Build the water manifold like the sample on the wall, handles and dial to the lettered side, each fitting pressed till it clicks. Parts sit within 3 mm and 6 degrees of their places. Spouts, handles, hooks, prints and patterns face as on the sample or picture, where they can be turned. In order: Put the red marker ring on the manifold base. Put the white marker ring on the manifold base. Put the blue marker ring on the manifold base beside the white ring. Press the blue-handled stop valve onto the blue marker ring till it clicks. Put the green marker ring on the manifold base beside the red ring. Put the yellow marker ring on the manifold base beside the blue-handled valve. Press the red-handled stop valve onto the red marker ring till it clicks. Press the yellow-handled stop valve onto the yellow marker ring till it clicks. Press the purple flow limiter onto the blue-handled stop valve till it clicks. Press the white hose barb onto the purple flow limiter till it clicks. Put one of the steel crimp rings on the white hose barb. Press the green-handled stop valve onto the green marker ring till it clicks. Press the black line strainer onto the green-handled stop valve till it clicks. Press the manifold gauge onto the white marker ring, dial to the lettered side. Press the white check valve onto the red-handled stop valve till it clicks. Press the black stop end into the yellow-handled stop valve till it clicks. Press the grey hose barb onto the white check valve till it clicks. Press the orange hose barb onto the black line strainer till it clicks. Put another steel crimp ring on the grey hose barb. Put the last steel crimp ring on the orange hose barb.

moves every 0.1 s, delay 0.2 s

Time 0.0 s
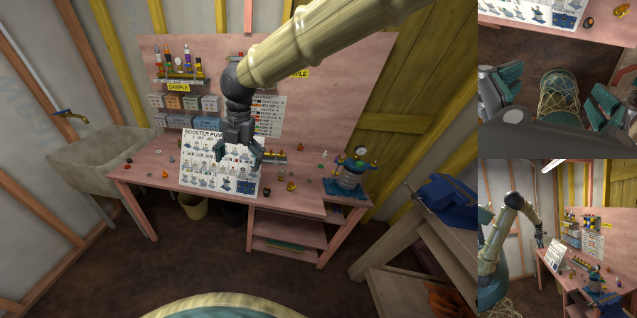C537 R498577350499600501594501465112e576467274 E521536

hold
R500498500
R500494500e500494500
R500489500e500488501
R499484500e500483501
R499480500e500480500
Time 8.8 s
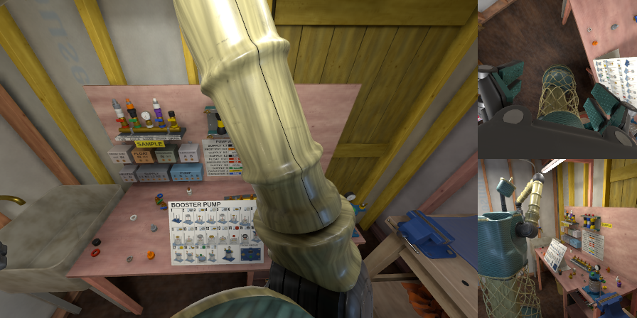C536 R383577268499600500565501576112e481468315 E451535

R480532524500500500466
R476542529e471522514
R474548532e468526517
R474550533e467528515
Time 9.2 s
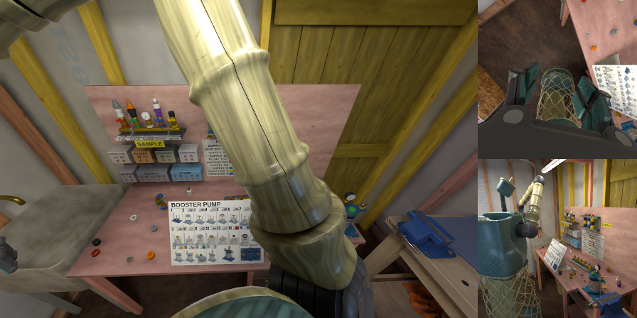C536 R376588277499600500565501576072e475472318 E451535

R474551532e467530514
R474551532e468532514
R474551533e469534513
R474551533e469536513
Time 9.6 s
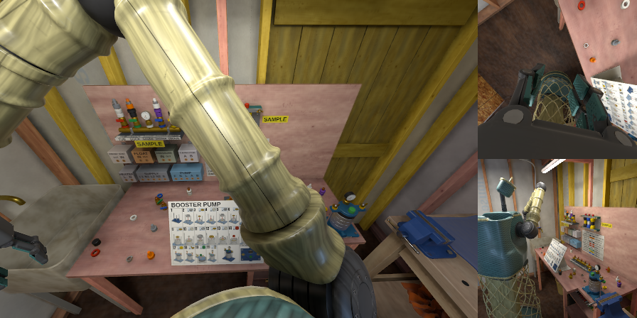C536 R364611291500600499565501576055e460485325 E451535

R474551532e470538513
R474551532e471540512
R475552532501500500500e473543512
R474552532e474546512
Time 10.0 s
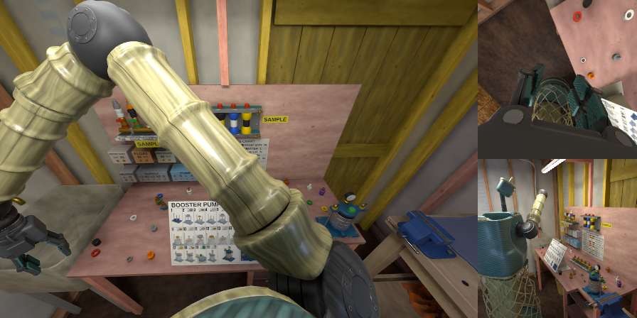C536 R353633306500600499565501576055e446501332 E451535

R474552531e476547511
R475552531e478549510
R475552531e479552509
R474553531e480554507
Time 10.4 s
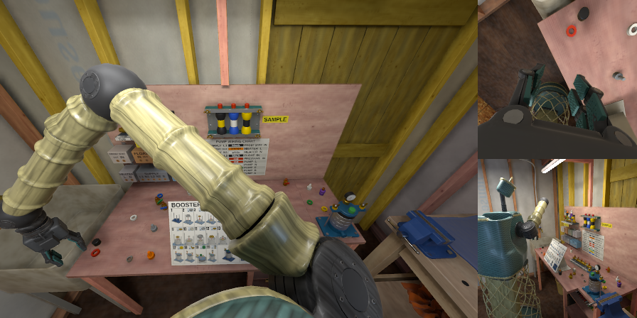C536 R341656320501600500565500576055e435522337 E451535

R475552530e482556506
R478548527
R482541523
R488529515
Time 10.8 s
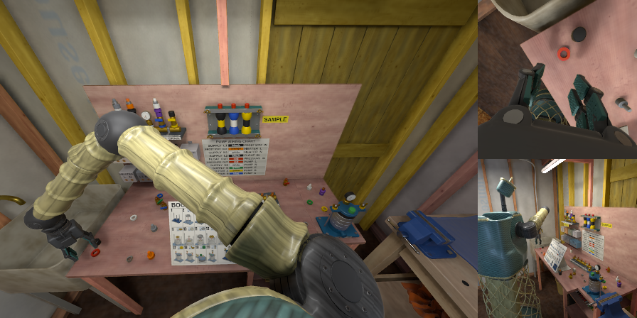C536 R330679333501600499565500576055e426546341 E451535

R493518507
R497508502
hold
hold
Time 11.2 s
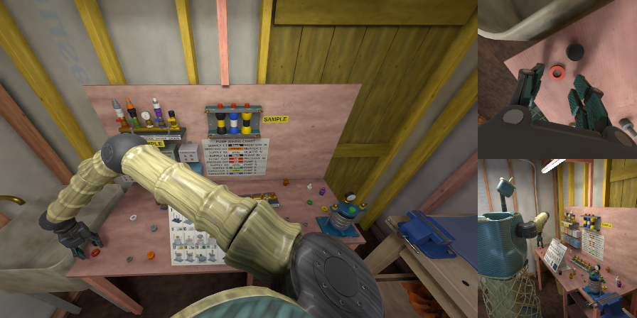C536 R326691339501600500565500576055e422562341 E451535

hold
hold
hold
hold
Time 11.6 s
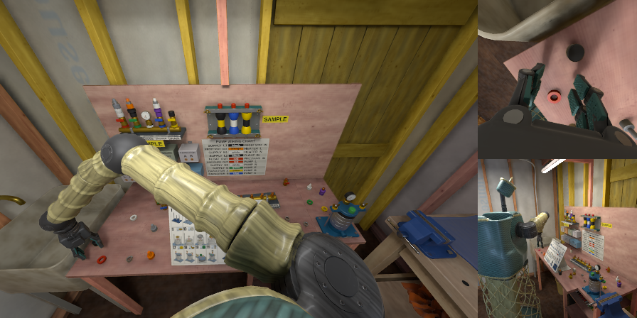C536 R326691339500600500565500576055e422562341 E451535

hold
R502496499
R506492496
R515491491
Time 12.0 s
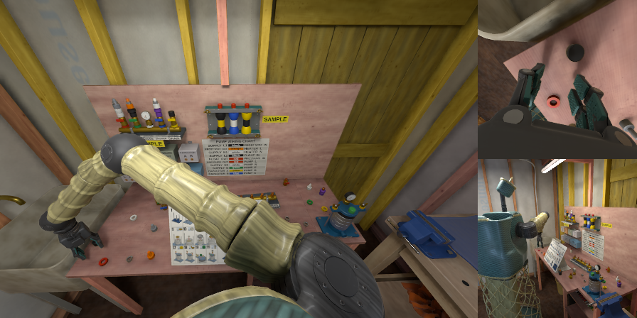C536 R326691339500600500565500576055e422562341 E451535

R524494485e508477505
R529499482
R528503483
R519506488
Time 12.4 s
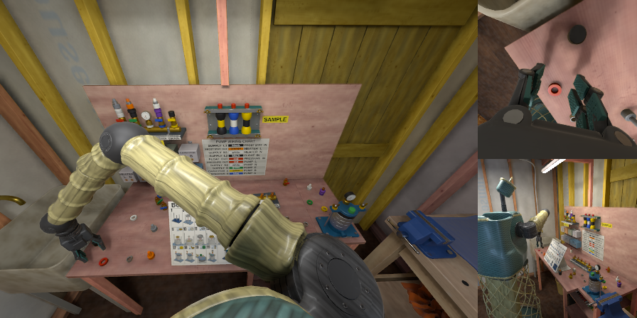C536 R333689334500600500565500576055e424555342 E451535

R510506493
R504504497
hold
hold
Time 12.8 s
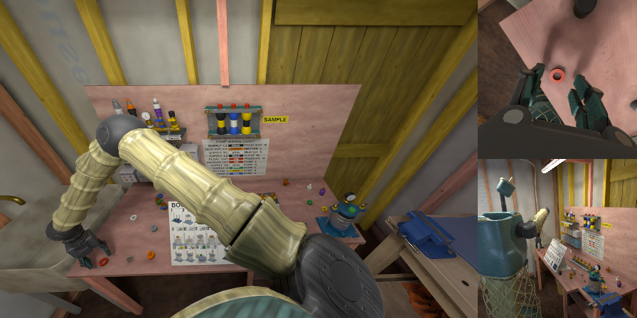C536 R341691330500600500565500576055e426549341 E451535

R500499500
R500500500
R500504500
R499508500
R499514500
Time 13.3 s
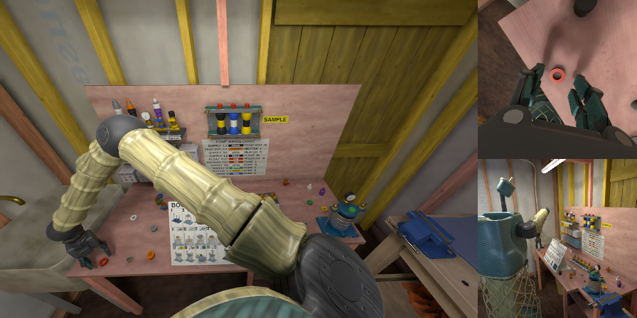C536 R341691330500600500565500576055e425549341 E451535

R500519499
R500517499e497515501
R500510500
R501505500
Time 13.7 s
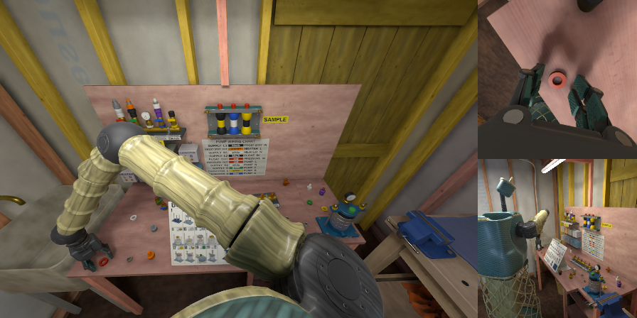C536 R341698330500600500565500576055e424554341 E451535

hold
hold
hold
R500500500500500500460
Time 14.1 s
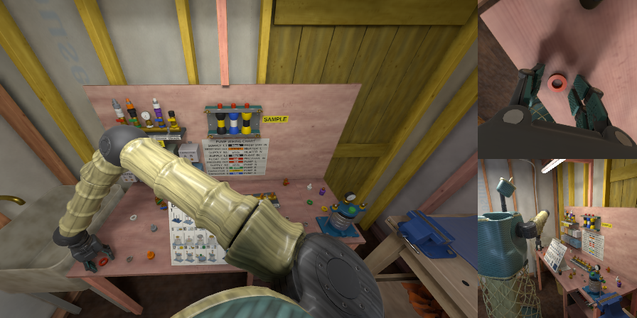C536 R341700330500600500565500576055e424556341 E451535

R500500500500500500460
R500500500500500500460
R500499500500500500460
hold
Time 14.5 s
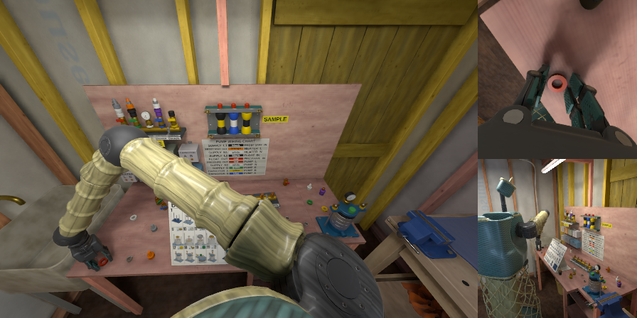C536 R341700330500600500565500576030e424556341 E451535

hold
hold
R499494501
R500488504
R507482517
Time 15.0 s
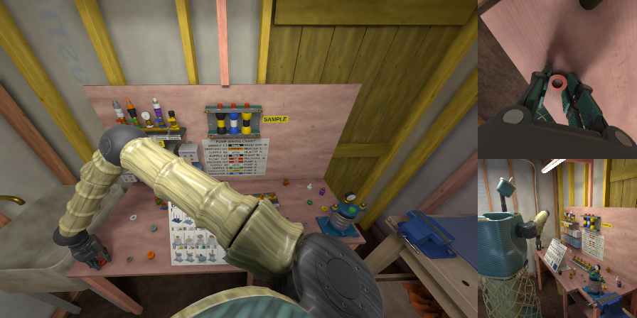C536 R341700330500600500565500576029e424556341 E451535

R516479530
R528479538e527479529
R539482540e532478532
R545484539e535475530
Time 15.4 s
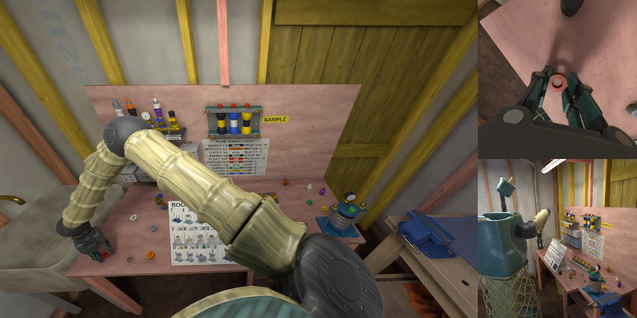C536 R344693337500600500565500576029e428550346 E451535

R548486537e535476527
R550488535e536478526
R551490535
R551490534
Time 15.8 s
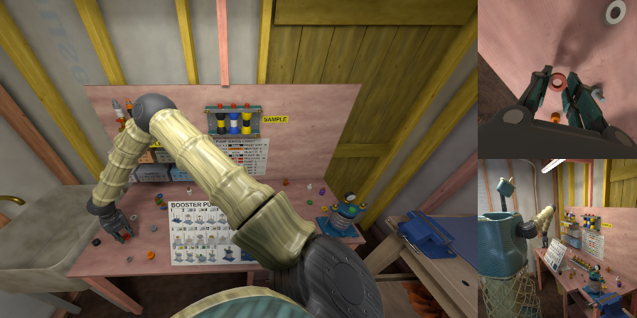C536 R363686354499600500565500576029e443539359 E451535

R552491533e540483522
R553491531e542485522
R553492530e542485520
R553492531e542486518
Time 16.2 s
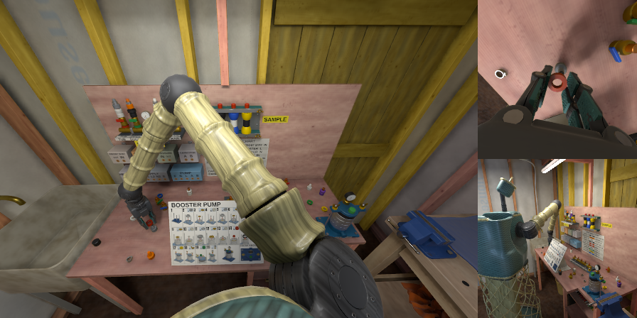C536 R386681370499600500565500576029e461530369 E451535

R553493530e544488517
R554493529
R555494528
R554494527e548493514
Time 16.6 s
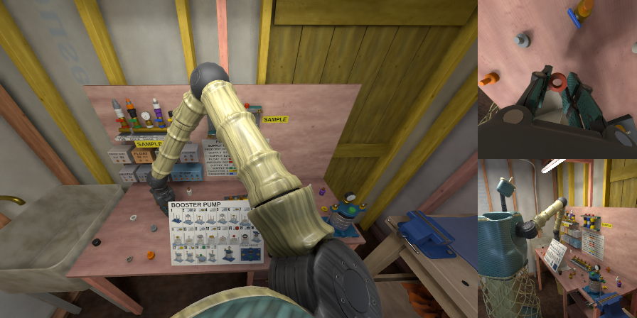C536 R409678383499600500565500576029e480524378 E451535

R554494527
R555495527
R556495525e551496508
R556496524500500499500e554498507
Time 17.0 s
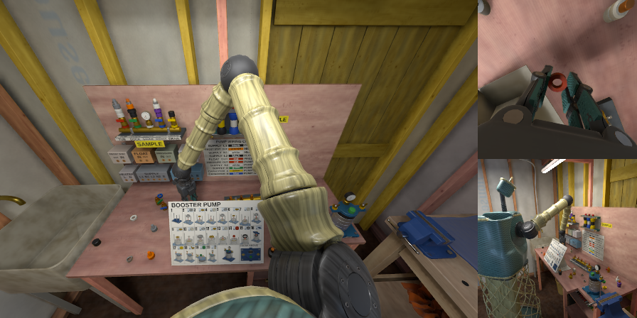C536 R434676396499600500565500576029e502520384 E451535

R557497523e553499504
R558497520e552499501
R557498518
R553500511
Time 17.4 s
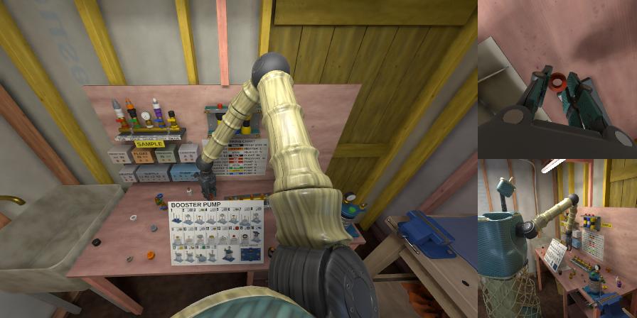C536 R459674407499600500565500576029e526519387 E451535

R545502504
R530502499e521498497
R516502495500500499500e511499498
R507501495e502498499
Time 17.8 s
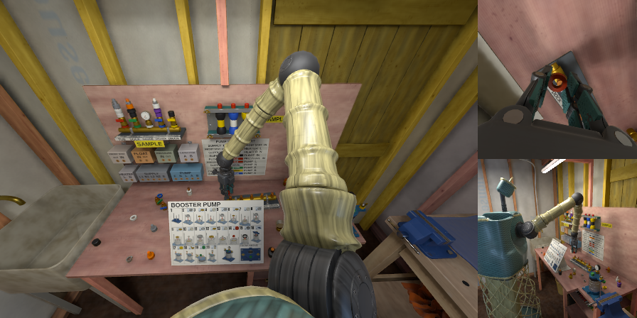C536 R482674413499600500565500576029e545518385 E451535

Re499499499
hold
hold
hold
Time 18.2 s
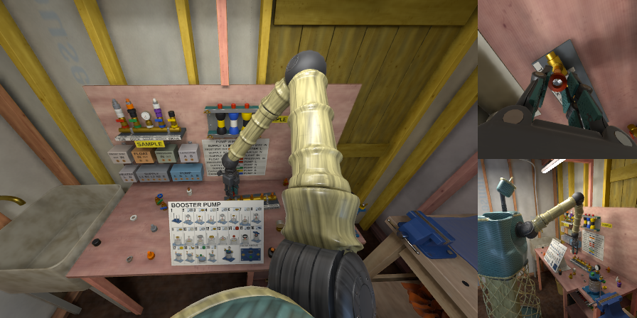C536 R487675411500600500565500576029e549517385 E451535

hold
hold
R499499499
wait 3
R498501500
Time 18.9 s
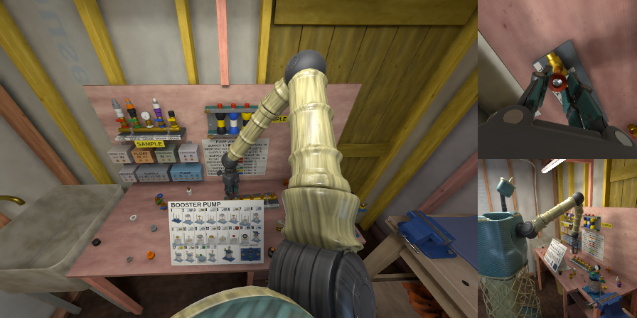C536 R487675411500600500565500576029e548517385 E451535

R496503501
R495505502
R496507502
R498509500
R499509499
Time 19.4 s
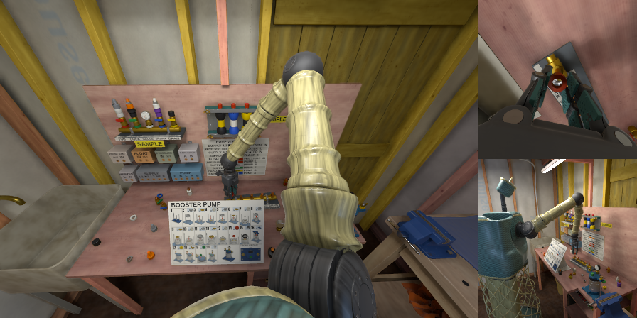C536 R486676412500600500565500576029e547518386 E451535

R499508499
R500507499
R500508500
R500509500
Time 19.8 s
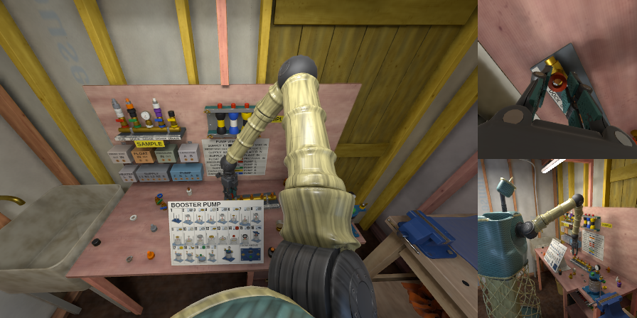C536 R485681412500600500565500576029e543521387 E451535

R500510499
R499509499e498507504
R500507500e500507504
R500505500e498504502
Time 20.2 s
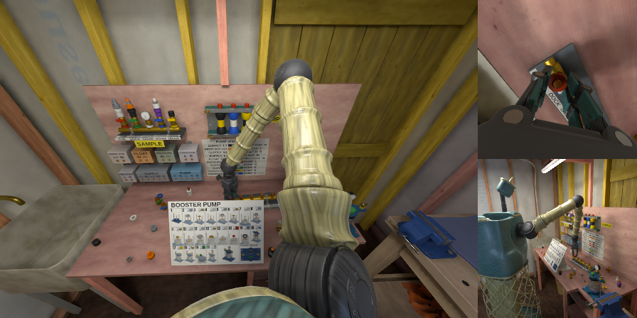C536 R485685412500600500565500576029e541523389 E451535

R500503499
hold
hold
hold
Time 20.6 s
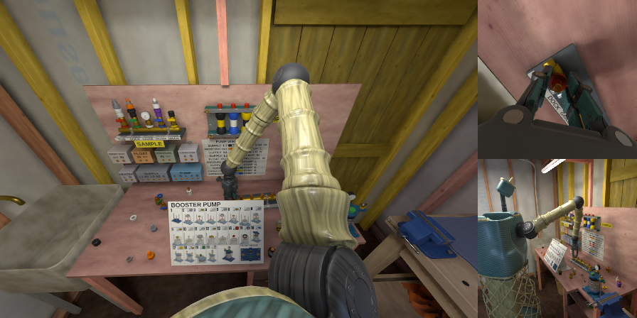C536 R485687412500600500565500576029e540525390 E451535

hold
hold
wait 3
R500500500500500500526
hold
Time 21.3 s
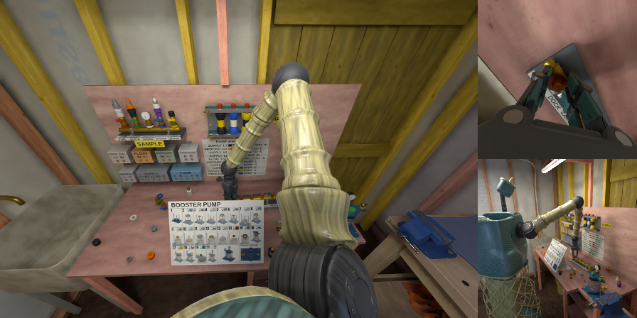C536 R485687412500600500565500576029e540525390 E451535

hold
R500499499
R500495499
R500489499
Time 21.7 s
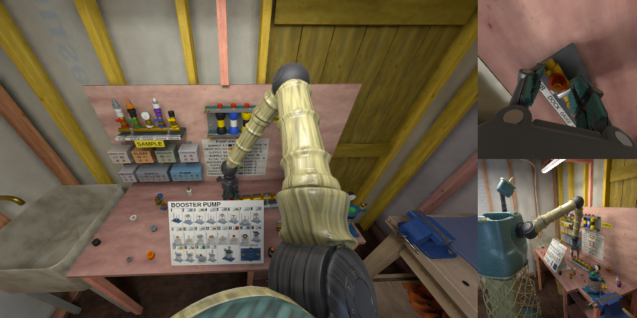C536 R485688412500600500565500576055e540525390 E451535

R492482498
R479476496
R463476494e484489496
R449483492e470495499
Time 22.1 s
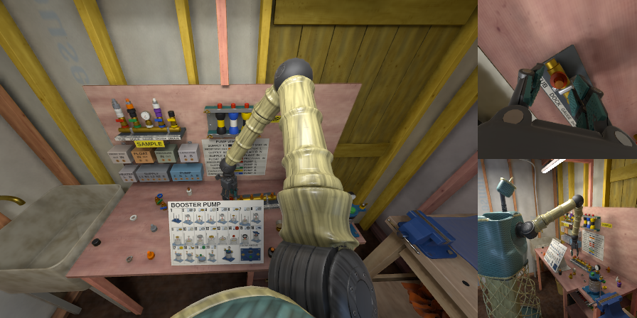C536 R483682411500600500565500576056e541522388 E451535

R440491491e457499500
R437495490e453503500
R438496489e453505499
R438497489e454507498
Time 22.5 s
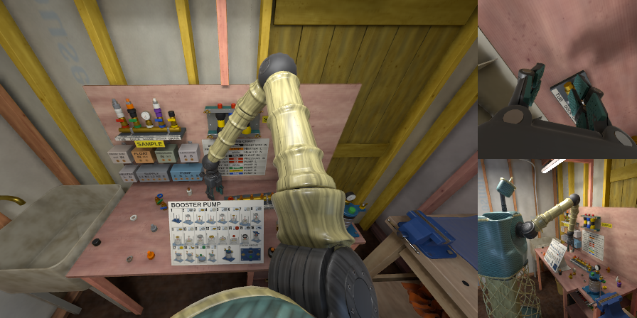C536 R460675408500600500565500576056e528519387 E451535

R438499490e454509497
R437501490e454511496
R437502490e453513494
R438503490e455515493
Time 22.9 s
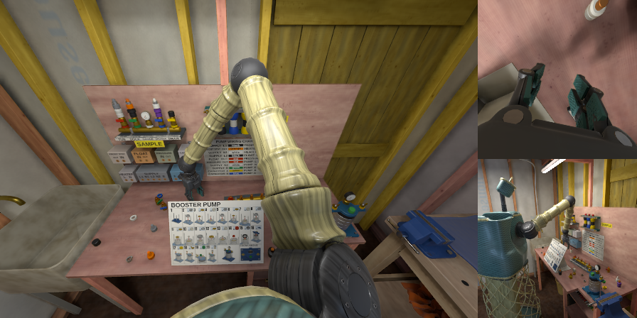C536 R432675403501600500565500576055e507522386 E451535

R439503490e457516492
R438504490e457519491
R438506490e456522490
R438507490e457523488
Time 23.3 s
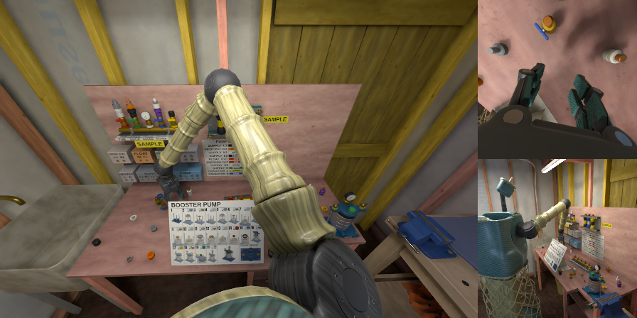C536 R408676399501600500565500576056e486529383 E451535

R438507491e456526486
R439508491e458529485
R439510491e458532483
R439513491e458536481
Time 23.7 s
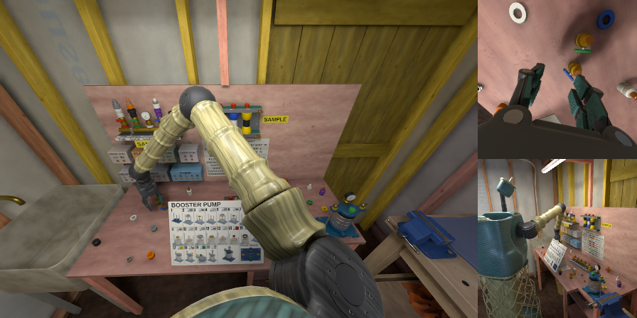C536 R377679394501600499565500576056e466540377 E451535

R443515491e461536479
R451517493e466537480
R465517495e475533485
R481515498
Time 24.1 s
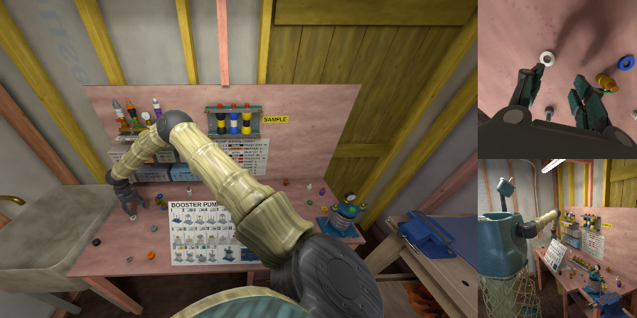C536 R351685389501600499565500576056e448556369 E451535

R492510501
hold
hold
hold
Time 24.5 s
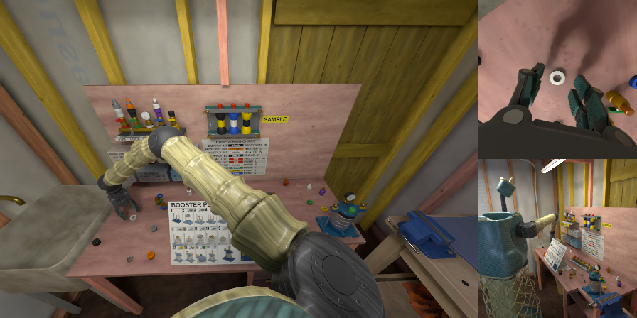C536 R343691388500600499565500576056e440567364 E451535

hold
hold
R501500501
hold
hold
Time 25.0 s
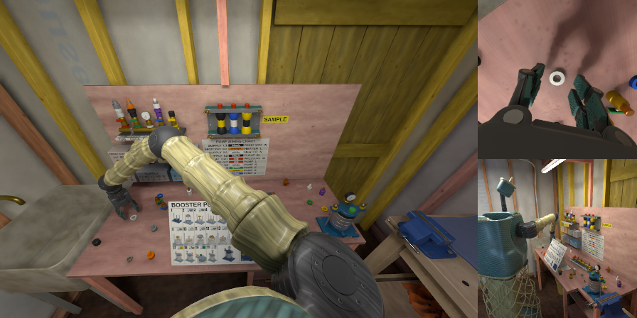C536 R343691389500600500565500576056e440566364 E451535

hold
R502504497
R504509495
R503515497
R500519499
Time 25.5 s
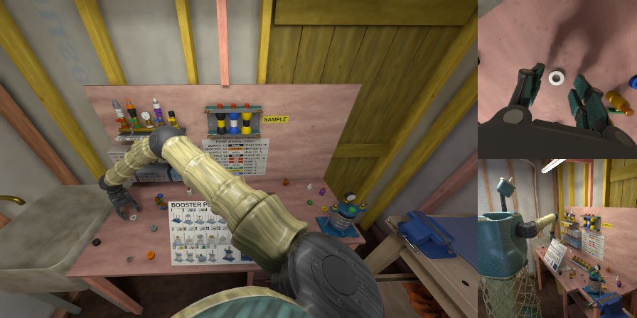C536 R344691389500600500565500576055e440567364 E451535

R500517499
R500511500
hold
R500501500
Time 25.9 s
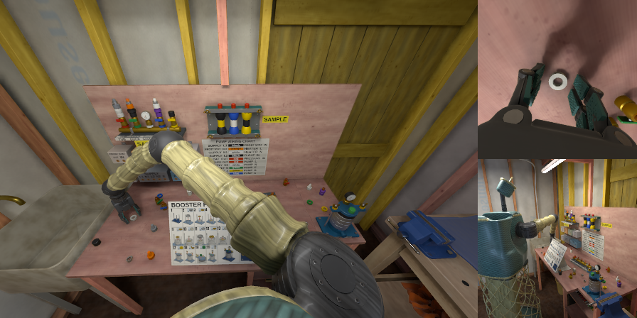C536 R344699387500600500565500576056e439571363 E451535

hold
hold
hold
hold
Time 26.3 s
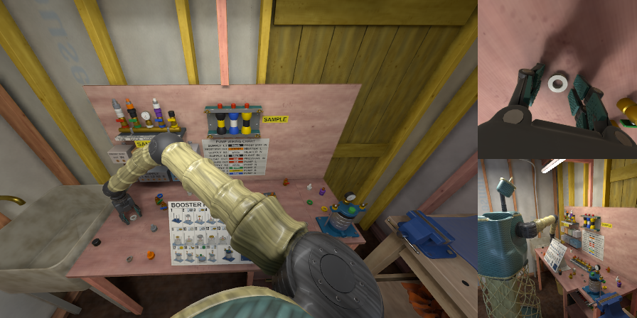C536 R344700388500600500565500576055e439572363 E451535

hold
R500499499
hold
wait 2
R500500500500500500460
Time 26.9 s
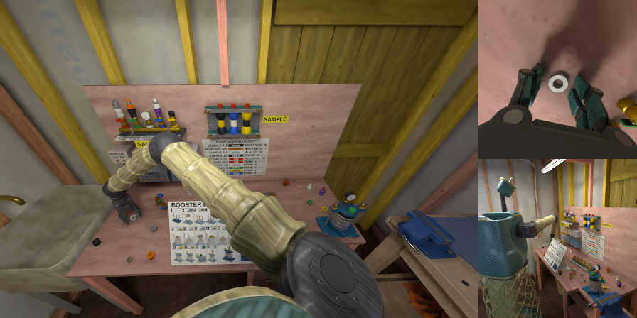C536 R344700388500600500565500576056e439572363 E451535

R500500500500500500460
R500500500500500500460
R500499500500500500465
hold
hold
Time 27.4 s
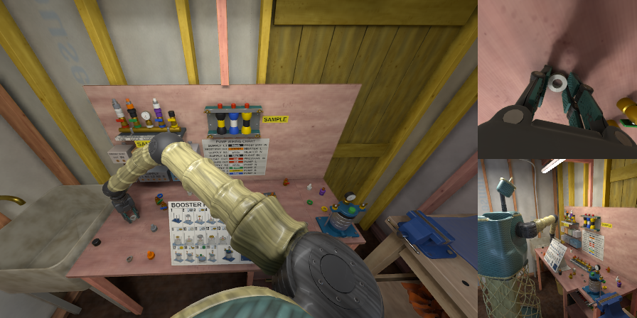C536 R344700388500600500565500576031e439572363 E451535

R500496499
R500490499
R508480501
R520472503e519468513
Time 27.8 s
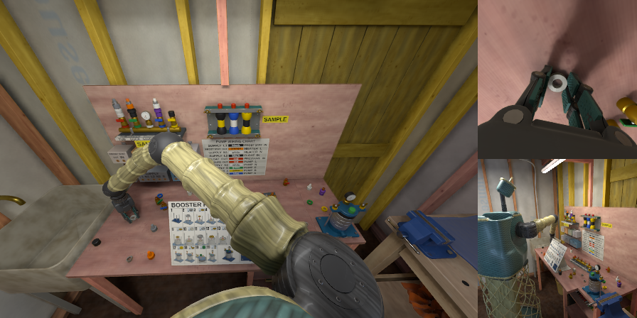C536 R344700388500600500565500576030e439572363 E451535

R535468506e529459519
R550471508e536455521
R558477509e541457521
R561482509e543462520
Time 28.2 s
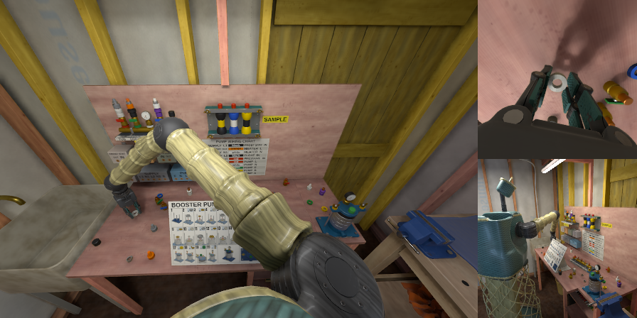C536 R353688389499600500565500576030e447558368 E451535

R562485510e543467518
R563488510e544470516
R564490510e544474514
R563491510e545475512
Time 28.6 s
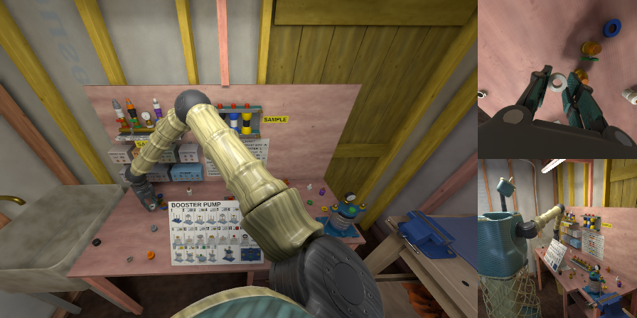C536 R379680393499600500565500576030e465540377 E451535

R563492509e545479511
R563493509e546481510
R564494510e547483509
R564495510e547485507
